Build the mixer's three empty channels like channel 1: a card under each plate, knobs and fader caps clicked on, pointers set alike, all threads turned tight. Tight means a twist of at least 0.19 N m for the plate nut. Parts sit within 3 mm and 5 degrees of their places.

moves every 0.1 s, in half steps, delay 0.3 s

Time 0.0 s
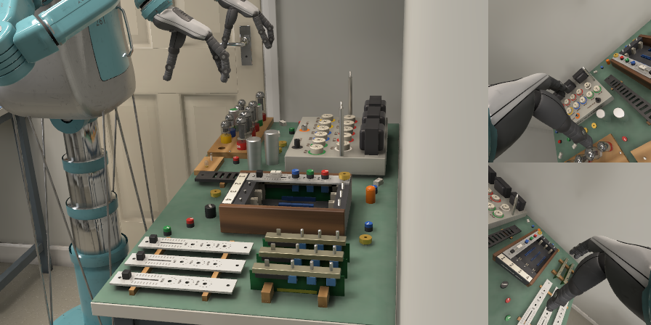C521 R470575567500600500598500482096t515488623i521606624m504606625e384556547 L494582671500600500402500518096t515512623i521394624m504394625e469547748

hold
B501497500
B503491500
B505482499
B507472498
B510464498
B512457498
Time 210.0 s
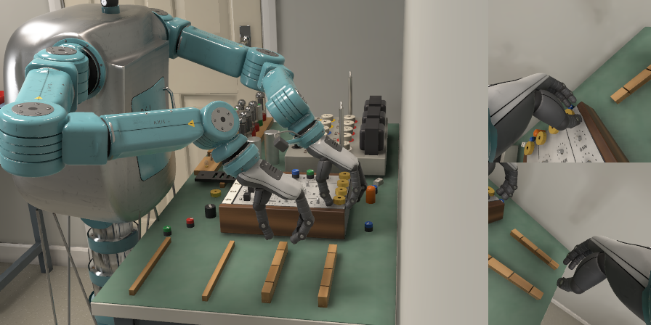C521 R508630499500600500597500477030t515524624i524569626m506569625e420573469 L540643555500600500402500522026t515474624i524433625m507432625e504590634

L482500525t496494499
L472500501t499498500
L473502481
L478500464
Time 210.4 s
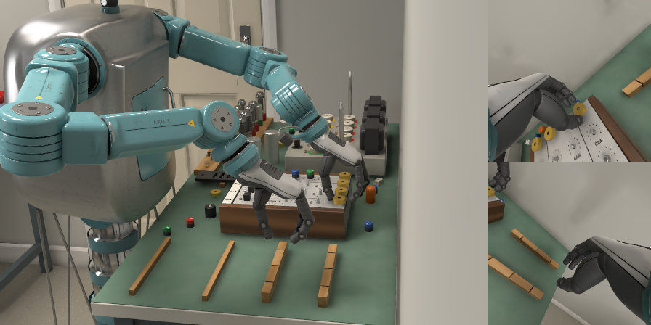C521 R508630499500600500597500477030t515524624i524569626m506569625e420573469 L542643563500600500402500522028t516476624i524432625m506432625e506591641

L488500455i500505500
L502500458i499507499
L514500472
L527500497t501500500i500501500
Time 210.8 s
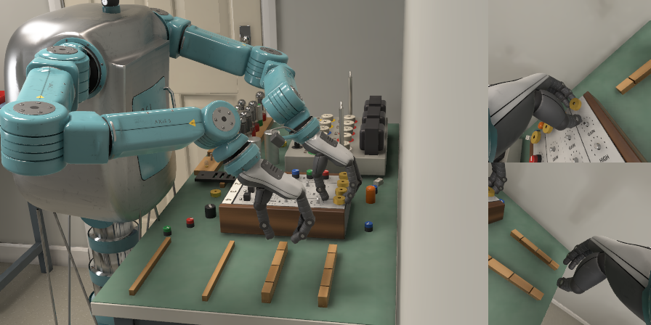C521 R508630499500600500597501477030t515524624i524569626m506569625e420572469 L538643561500600500402500521029t514474624i524427626m506432625e506591639

L528500521i500499500
L521500535
L509500542i500499500
L495500541t495496499e513500542
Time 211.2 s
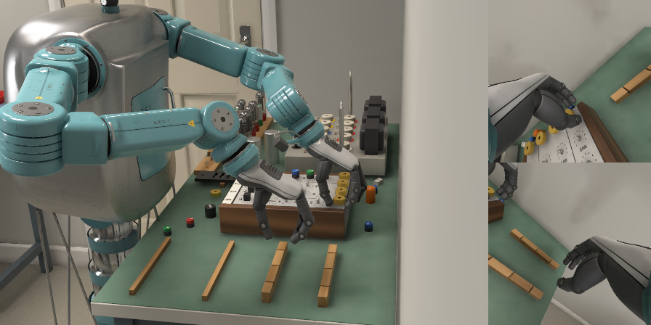C521 R508630499500600500597500477030t515524624i524569626m506569625e420572469 L540643555500600500402500522026t515474624i523433625m506432625e504590634

L482500525t496494499e510498528
L472500501t499498499
L473500481
L478500464t501500500
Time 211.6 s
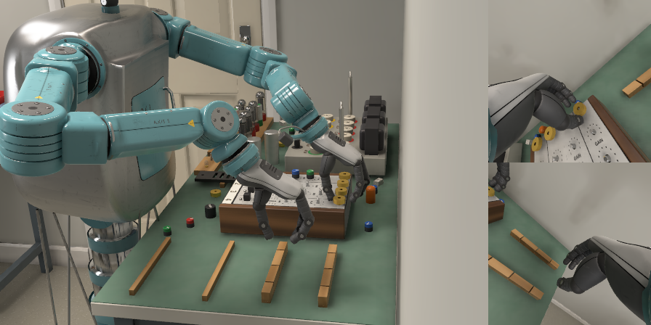C521 R508630499500600500597500477030t515524624i524569626m506569625e420573469 L542643563500600500402500522028t516476625i524432625m506432625e506591641

L488502455i500505499
L503500460i500507499
L514500472
L527500497i500501500
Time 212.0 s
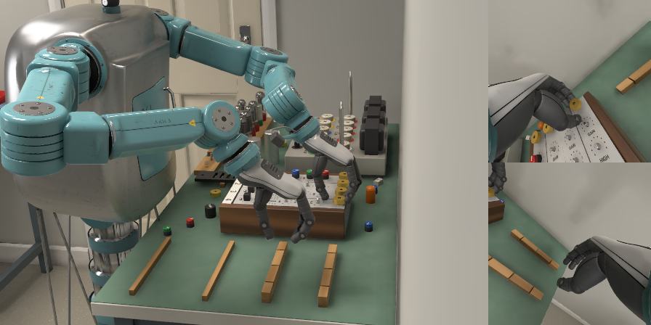C521 R508630499500600500597501477030t515524624i524569626m506569625e420573469 L538643561500600500402500521029t515474624i524427626m506432625e506591639

L527500519i500499500
L521500535
L507500543t498499500
L496502543t495496499
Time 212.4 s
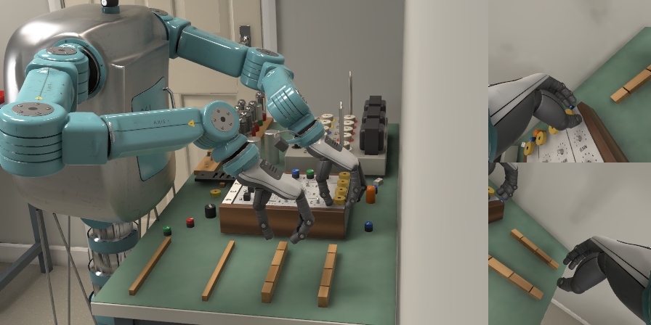C521 R508630499500600500597500477030t515524624i524569626m506569625e420573469 L540643555500600500402500522026t515474624i524434625m506432625e504590634

L491502530t496494499
Lt499498499
hold
Lt501501500
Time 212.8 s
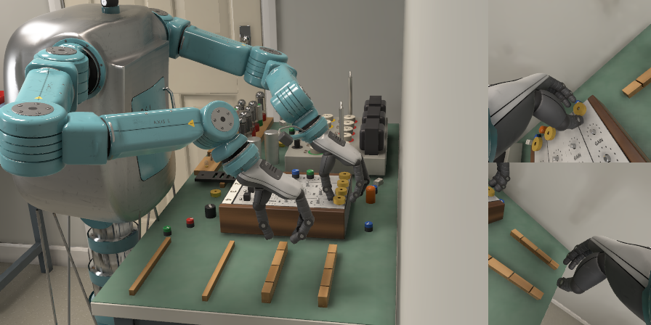C521 R508630499500600500597500477030t515524624i524569626m506569625e420573469 L542643563500600500402500522028t516476625i524432625m506432625e506591641

hold
L492498497e501492497
L478498490
L476498478
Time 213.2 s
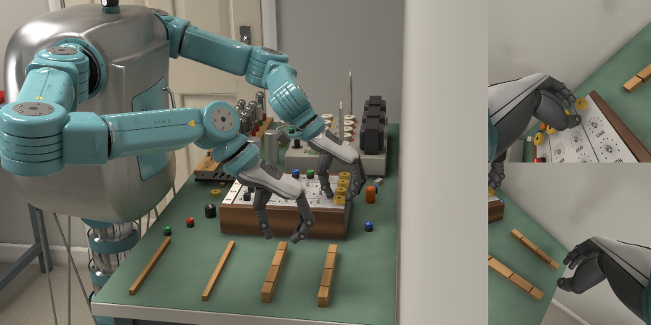C521 R508630499500600500597500477030t515524624i524569626m506569625e420573469 L541643564500600500402500522026t515474624i524432625m506432625e507592643

L480502463i500501500
L488500455
L503500460i500507499
L515500474i500503500
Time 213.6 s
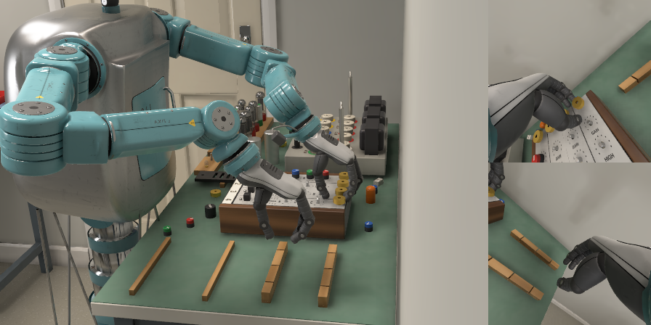C521 R508630499500600500597500477030t515524624i524569626m506569625e420572469 L538642563500600500402500521029t515474624i524428626m506432625e506591641

L527500497i500501500m500504499
L528500521i500499500m500501500
L522500536
L507502543t498498500m500499500
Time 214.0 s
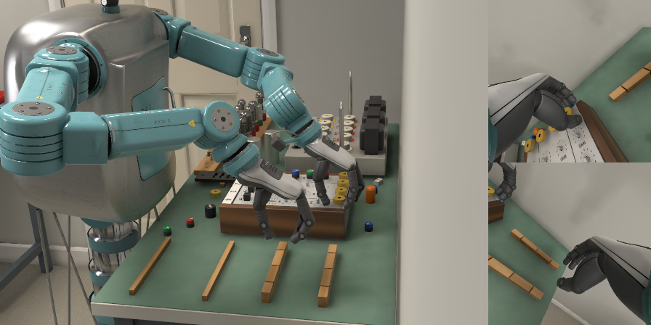C521 R508630499500600500597500477030t515524624i524569626m506569625e420573469 L539642555500600500402500522027t515475624i524433625m506432625e504590634

L495502541t495495500
L482500525t496493499e509498527
L470500502t499498500
L473500481
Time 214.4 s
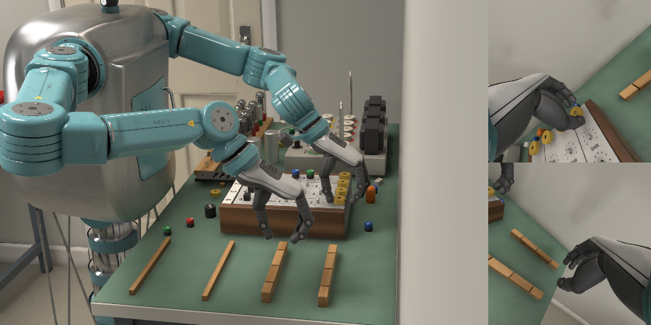C521 R507630499500600500597500477030t515524624i524569626m506569625e420573469 L542642561500600500402500522031t518479625i524432625m506433625e506591639

L478502464t501501500
L488500455i500505499
L503500460i500507499
L515500474i500503500m501505499
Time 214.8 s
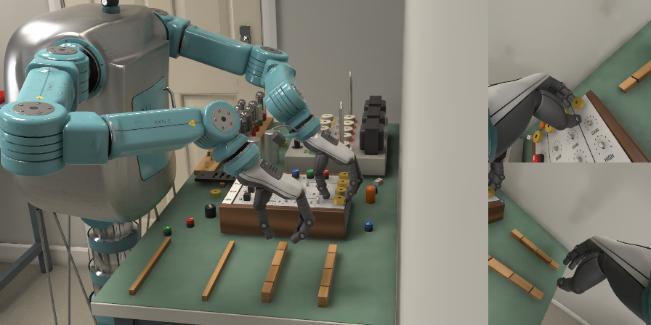C521 R508630499500600500597500477030t515524624i524569626m506569625e420573469 L538642563500600500402500521029t514474624i524428626m506432625e506591641

L527500497i500500501
L529500518i500499500m500501500
L521500535
L507500543
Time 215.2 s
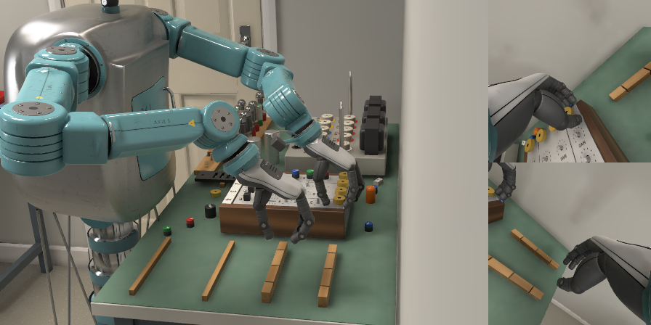C521 R508630499500600500597500477030t515524624i524569626m506569625e420573469 L539643555500600500402500522027t515474624i524433625m506431625e504590634

L496502543t495495499
L482502525t496494499e507500527
L470500502t499497500e502498506
L473498481t501500500e496498484
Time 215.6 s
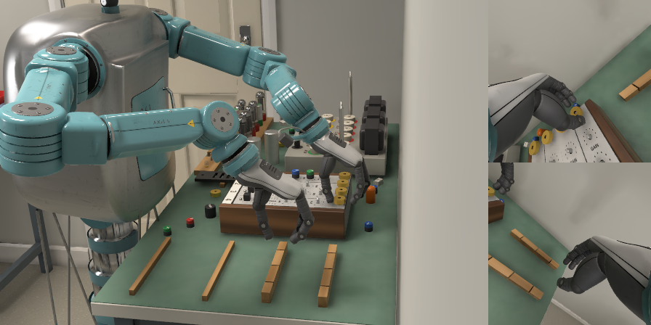C521 R507630499500600500597500477030t515524624i524569626m506569625e420573469 L542642560500600500402500522031t518479625i524432625m506433625e506591639

L480500463
L488500455i500505499
L503500460i499507499
L515500474i500503500
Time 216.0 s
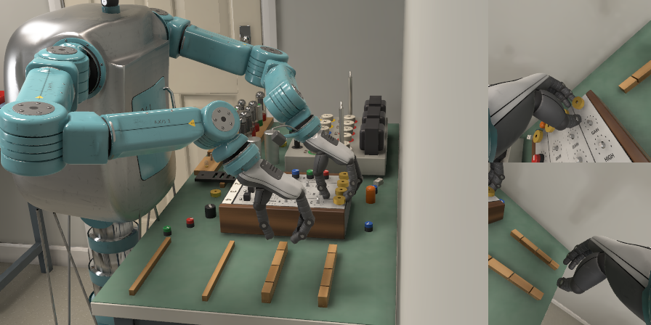C521 R508630499500600500597500477030t515524624i524569626m506569625e420572469 L538642563500600500402500521028t514473624i524428626m506433625e506591642

L527500497i500500501m500504499
L527500519i500499500m500501499
L521500535i500499500m500500499
L507502543m500499500
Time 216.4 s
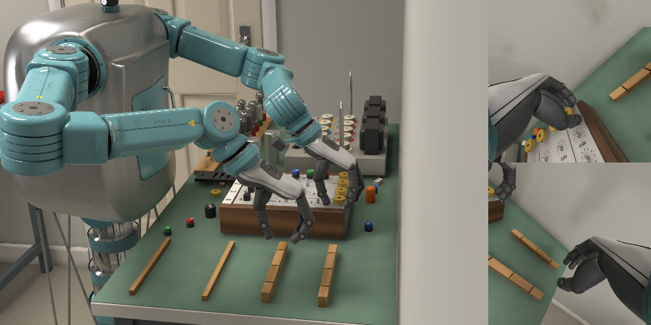C521 R508630499500600500597500477030t515524624i524569626m506569625e420572469 L539642555500600500402500522027t515474624i524433625m506432626e504590634

L496502543t495495499
L482502525t495494499
L470500502t499498500e502498506
L472500479
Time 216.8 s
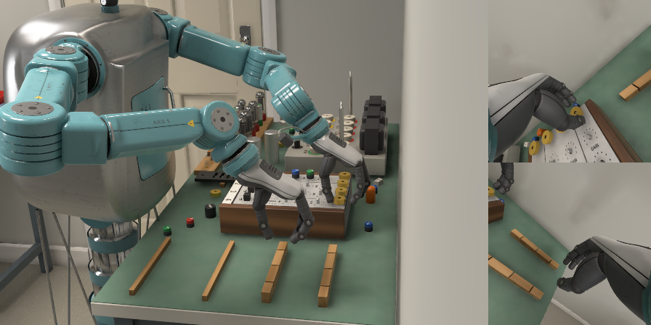C521 R507630499500600500597500477030t515524624i524569626m506569625e420572469 L542642561500600500402500522031t518479625i524432625m506432625e506591639

L480500463
L488500455i500505499
L503500460i499507499
L515500474i500503499m501505499
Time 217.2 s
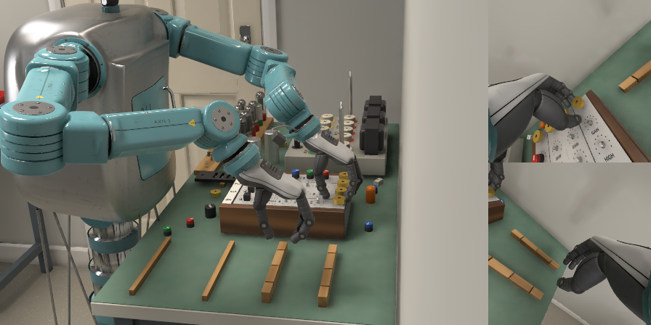C521 R508630499500600500597500477030t515524624i524569626m506569625e420572469 L538642563500600500402500521029t514474624i524428626m506432625e506591641

L527500497i500501500
L527500519i500499500m500501500
L521500535
L509500542
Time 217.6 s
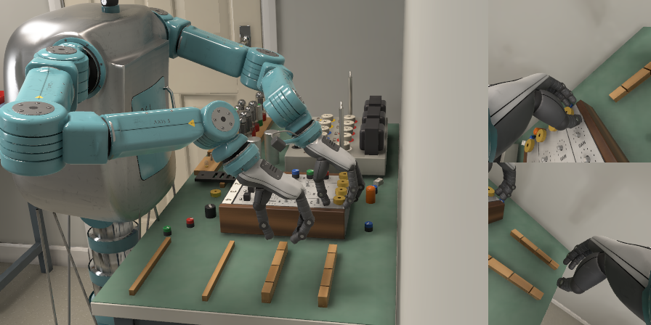C521 R508630499500600500597500477030t515524624i524569626m506569625e420572469 L539643555500600500402500522027t515474624i524433625m506431625e504590634

L496500543
L491500530t496494499
Lt499498499
L496500502
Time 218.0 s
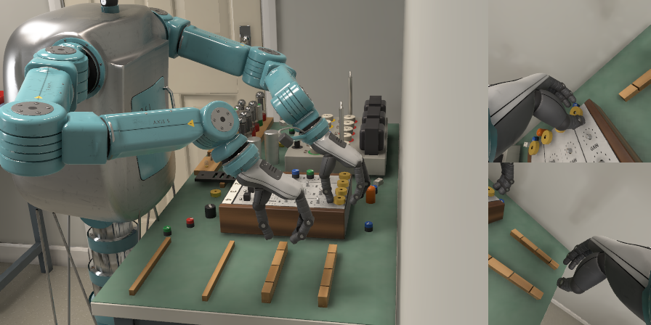C521 R507630499500600500597500477030t515524624i524569626m506569625e420572469 L542642560500600500402500522031t517479625i524433625m506433625e506591639

hold
Lt501501500
L492502497e501494497
L478502490
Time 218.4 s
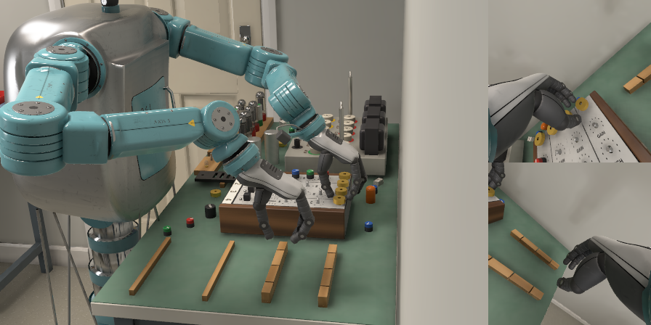C521 R508630499500600500597500477030t515524624i524569626m506569625e420572469 L541642564500600500402500522026t514474624i524432625m506433625e507592643

L476500478
L478500464
L488500455
L503500460i500507499
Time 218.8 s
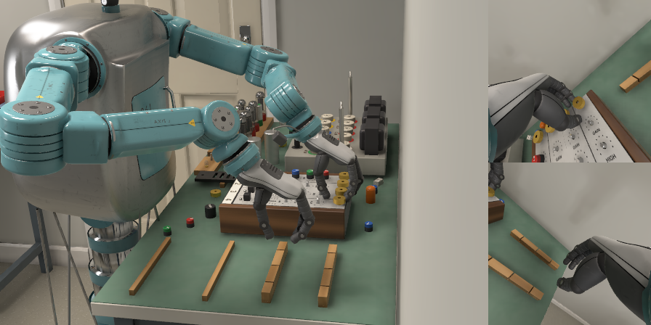C521 R508630499500600500597500477030t515524624i524569626m506569625e420572469 L539643563500600500402500521028t515474624i524429626m506433625e507591642

L515500474
L527500497i500501500m500504499
L528500521m500501500
L522500536i500499500
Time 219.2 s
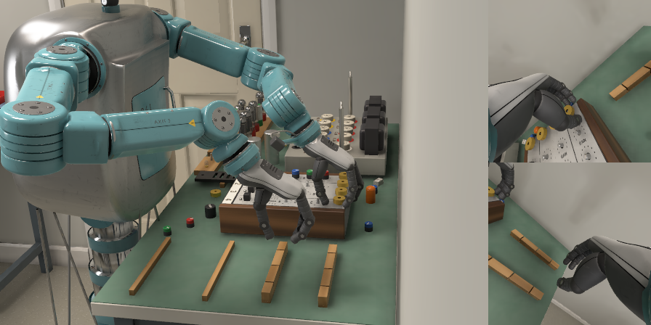C521 R508630499500600500597500477030t515524624i524569626m506569625e420572469 L538643555500600500402500522028t515474624i524433625m506431626e504591635

L509500542t498498500
L495500541t496495500
L482500525t497494500e510500528
L470502502e502498506
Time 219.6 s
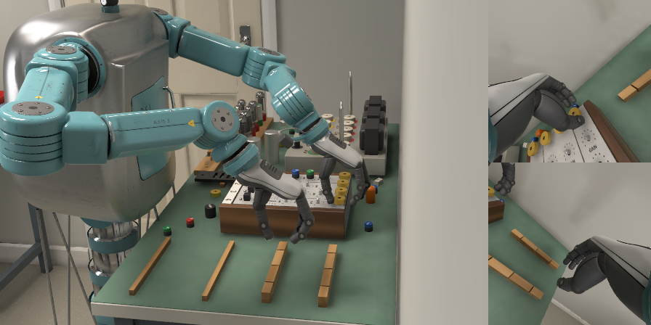C521 R507630499500600500597500477030t515524624i524569626m506569625e420572469 L542643559499600500403500522032t519479625i524433625m506432625e505591637

L472500479t500499500
L478500464t501501500i500501500
L488500455
L503500460i500507499
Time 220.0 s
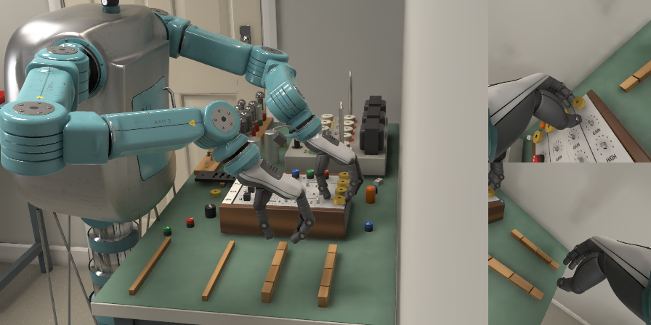C521 R508630499500600500597500477030t515524624i524569626m506569625e420573469 L539643563500600500402500521027t514473625i524430626m506432625e507591643

L514500472
L527500497i500501500m500504499
L527500519m500501500
L521500535i500499501
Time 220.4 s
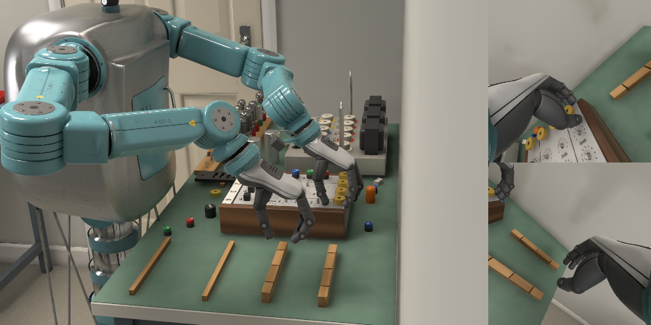C521 R508630499500600500597500477030t515524624i524569626m506569625e420572469 L538643556500600500402500522027t515474625i524433625m506431626e504591635

L507500543t498498499i500499500m500499500
L496502543t495496499
L482502525t496494499
L470500502t499498500e502498506
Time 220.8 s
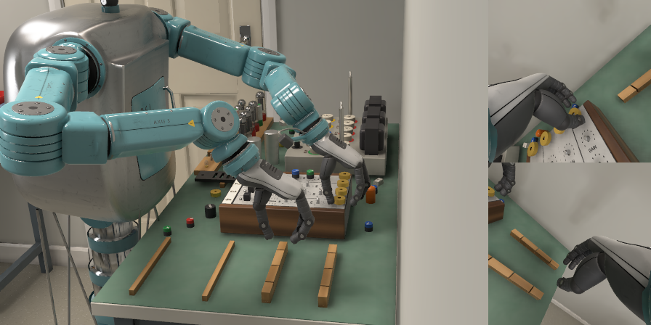C521 R507630499500600500597500477030t515524624i524569626m506569625e420572469 L542642559499600500402500522032t519479625i524432626m506433626e505591637

L472500479
L480500463t501501500
L488500455i500505499
L503500460i499507499
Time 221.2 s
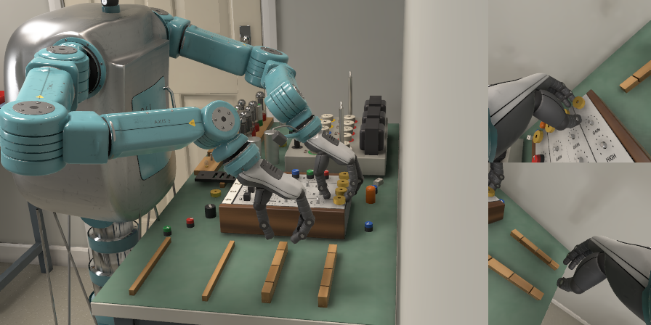C521 R508630499500600500597500477030t515524624i524569626m506569625e420572469 L539643563500600500402500521028t514474624i524429626m506432625e506591643

L515500474m501505499
L527500497i500501500m500504499
L527500519i500499500
L521500535m499500500
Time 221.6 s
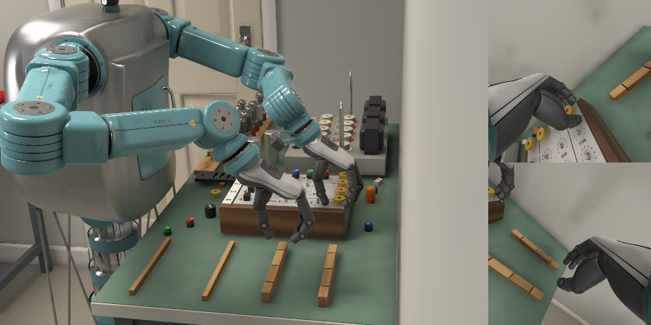C521 R508630499500600500597500477030t515524624i524569626m506569625e420572469 L538643556500600500402500522028t515474624i524433625m506430626e504591635

L507500543m500499500
L496500543t496495499
L482500525t496494499e509500527
L470500502t499498500
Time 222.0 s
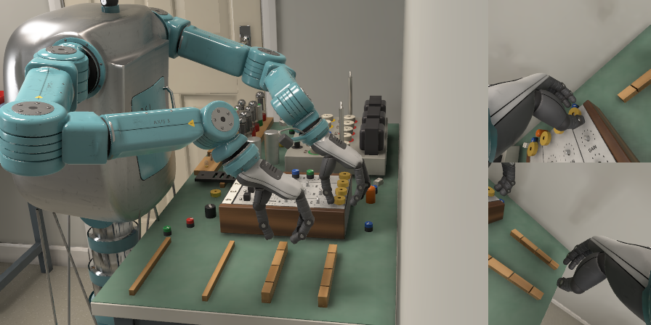C521 R507630499500600500597500477030t515524624i524569626m506569625e420572469 L542643559499600500402500522032t519479625i524433625m506433625e505591637

L472500479
L480500463
L488502455
L503500460i500507499m500501500
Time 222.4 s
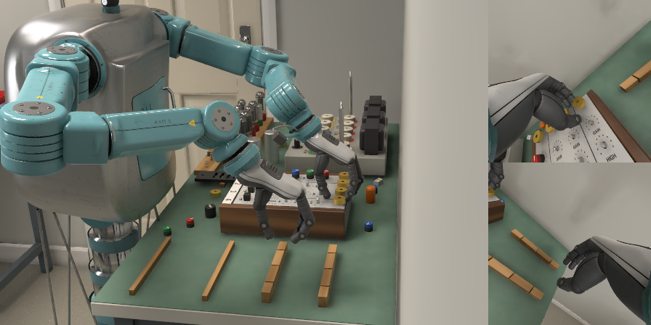C521 R508630499500600500597500477030t515524624i524569626m506569625e420573469 L539642563500600500402500521028t514474624i523429626m506432625e507591643

L515500474
L527500497i500501500m500504499
L527500519i500499500
L521500535m501500500
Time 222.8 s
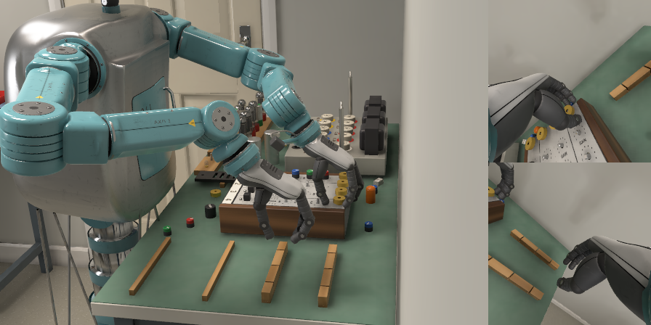C521 R508630499500600500597500477030t515524624i524569626m506569625e420573469 L538643556500600500402500522027t515474624i524433625m506431626e504591635

L509500542m500499500
L496500543e513498542
L490502528t497494499
L491500510t499498499
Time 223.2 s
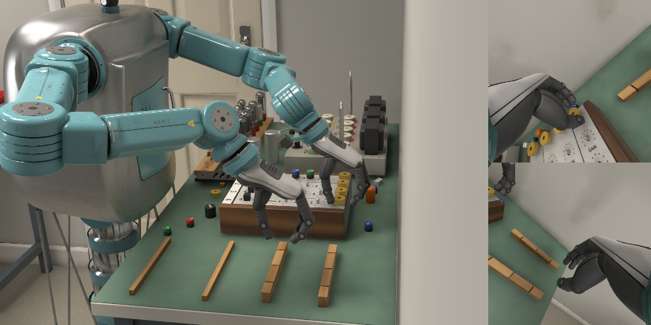C521 R507630499500600500597500477030t515524624i524569626m506569625e420573469 L542643559499600500402500522032t519479625i524432625m507433625e505591637

L496500502
Lt501501500
hold
L492500497
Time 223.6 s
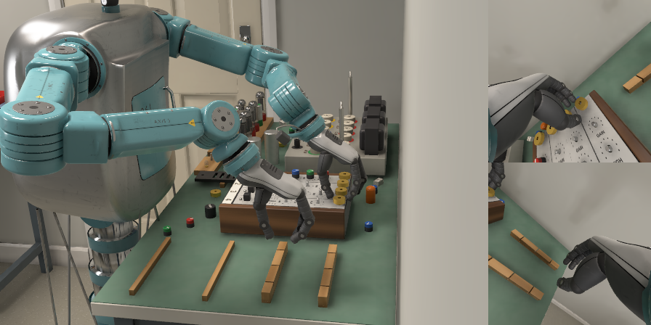C521 R508630499500600500597500477030t515524624i524569626m506569625e420572469 L541643564500600500402500522026t514473624i524432625m506432625e507591643

L481500491
L476500480
L481500465i500501500
L488500455i500505500
L503500460m500501500
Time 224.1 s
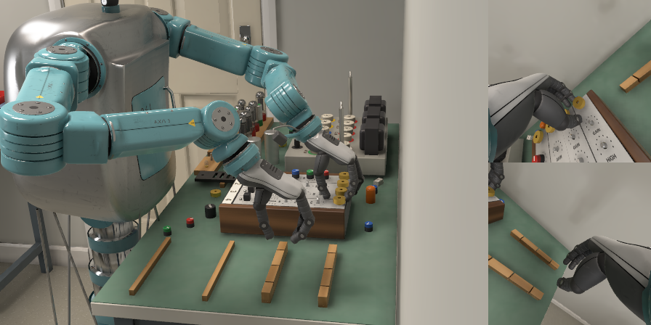C521 R508630499500600500597500477030t515524624i524569626m506569625e420572469 L539643563500600500402500522029t515474624i524430625m506432625e507591643

L516500476
L530500498i500500499m500504499
L529500518i500499500m500501500
L519500535
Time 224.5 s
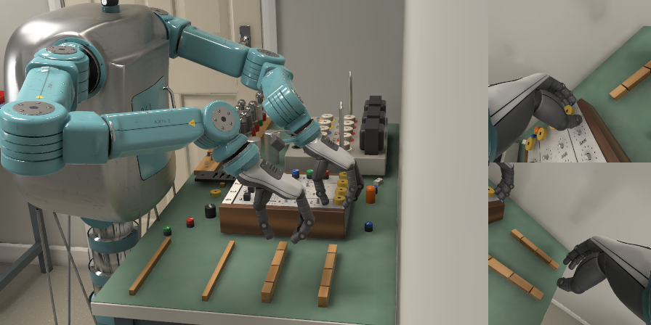C521 R508630499500600500597500477030t515524624i524569626m506569625e420572469 L538643556500600500402500522028t515475624i524433626m506431626e504591635

L508500544
L496502543t495495499e514500544
L482502525t496493499
L472500501t499497500
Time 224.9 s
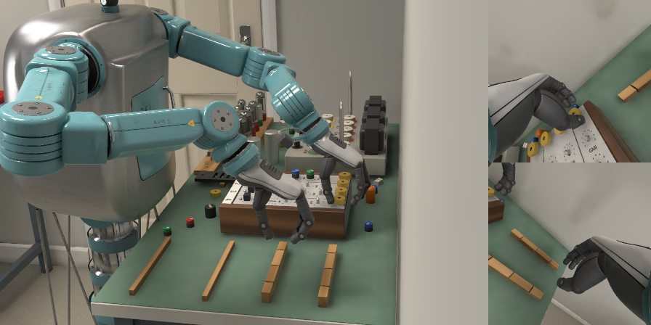C521 R507630499500600500597500477030t515524624i524569626m506569625e420572469 L542642559499600500402500522032t519479625i524432626m506432625e505591637

L473500481t500499500
L478500464t501501500
L489500457i500505499
L505500459i500507499
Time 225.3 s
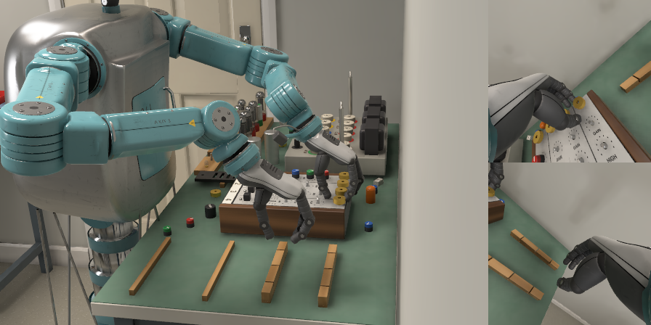C521 R508630499500600500597500477030t515524624i524569626m506569625e420573469 L539643563500600500402500522027t514473624i524430626m506432625e507591643

L515500474
L527500497i501500500m501503499
L527500519i500499500
L521500535
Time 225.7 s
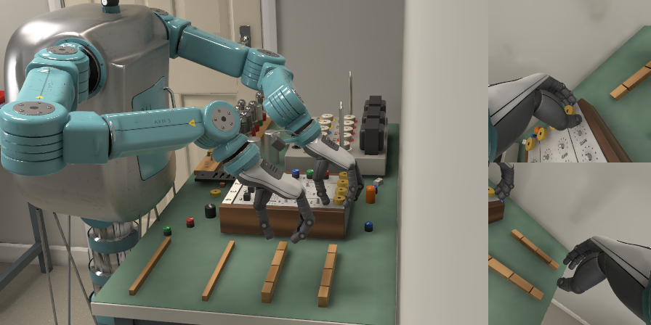C521 R508630499500600500597500477030t515524624i524569626m506569625e420572469 L538643556500600500402500522027t515474624i524433625m506431626e504591635

L510500544m500499500
L497502545t494496499e514500544
L482502525t495493499
L470500502t499497500
